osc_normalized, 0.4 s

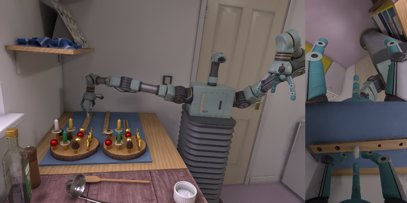R -41 -873 92, -2 -12 -99, 91 -41 4, 29, tips 0 -23 146, 20 12 146, -19 11 146. L 421 165 417, 0 0 -100, 0 -100 0, 142, tips 0 82 147, 71 -41 147, -71 -41 147. Base. Camera 1285 -412 568, -96 1 -27, -1 100 8

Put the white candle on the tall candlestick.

[-0.004, -0.001, -0.182, 0.000, 0.000, 0.000, 0.59, 0.000, 0.000, 0.000, 0.000, 0.000, 0.000, 0.000, 0.000, 0.000, 0.000, 0.000, 0.000, 0.000, 0.000, 0.000, -1.00, 0.000, 0.000, 0.000, 0.000, 0.000, 0.000, 0.000, 0.000, 0.000, 0.000, 0.000, 0.000]
